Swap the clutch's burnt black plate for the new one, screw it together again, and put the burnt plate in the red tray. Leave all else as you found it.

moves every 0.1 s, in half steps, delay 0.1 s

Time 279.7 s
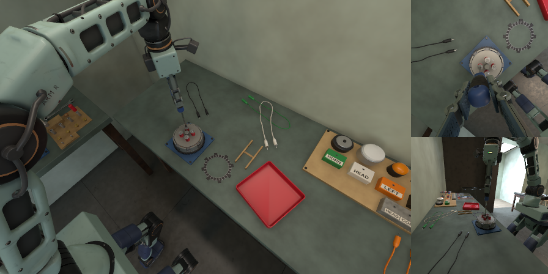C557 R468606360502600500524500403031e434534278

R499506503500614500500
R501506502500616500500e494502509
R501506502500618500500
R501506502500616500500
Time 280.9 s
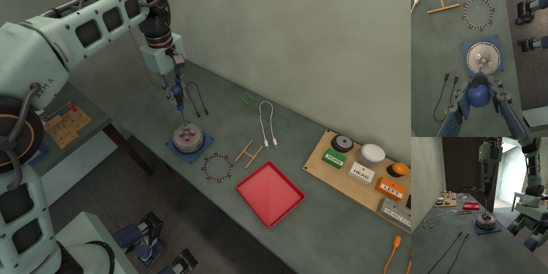C557 R468605360501600499447500415031e431534281

R499498498500380500500
R499498498500380500500e520500486
R498500497501382502500
R499500496501380502500
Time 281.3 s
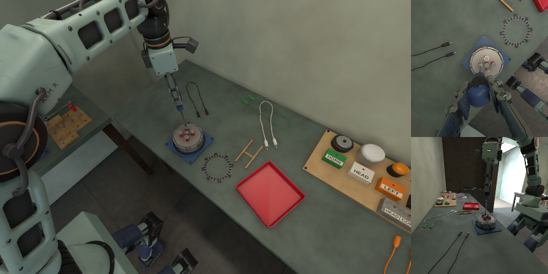C557 R467605360502600500534500406031e434534278

R501498497500382500500
R501500497500380500500
R501500497500384500500
R502500496500380500500
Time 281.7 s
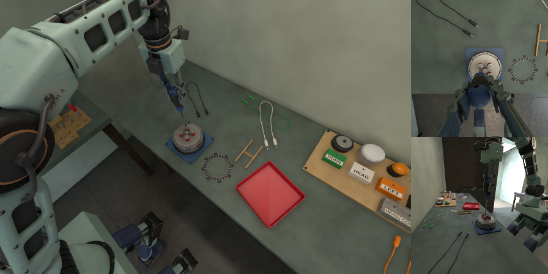C557 R467605359501600501590500457031e437534276

R502500496498380501500
R503500498498380501500
R503498501501382502500e529510492
R503498501501382502500
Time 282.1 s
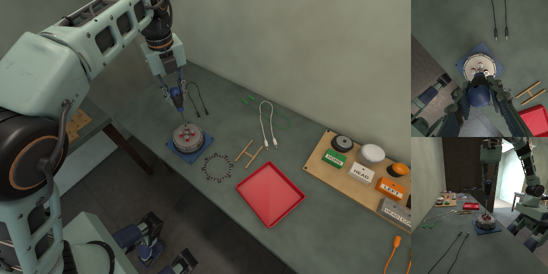C557 R468605359500600500584500554031e441535275

R504500499500382500500
R503500501500382500500
R503500501501384502500
R503500501501402502500
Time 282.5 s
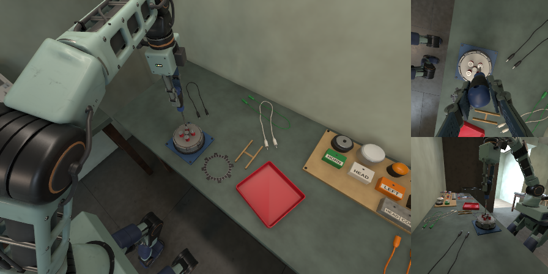C557 R468604359499600500511500599031e447538274

R503502501500424500500e520514498
R500508500500456500500
R500516500500484500500
R500512500
